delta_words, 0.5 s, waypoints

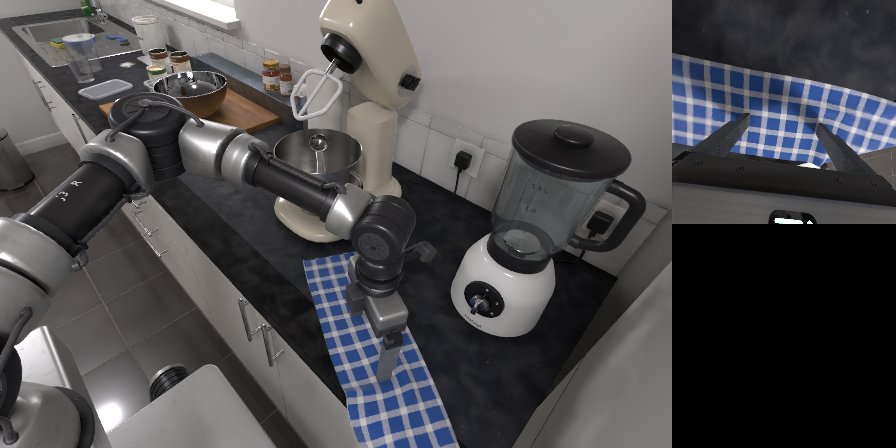R 69 597 357, 0 100 0, 30 0 -95, 123. Camera 1521, 1 66 75, 100 -1 0

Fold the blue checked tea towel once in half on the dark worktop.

R left 21 down 4 away 16 ccw 19 open 1
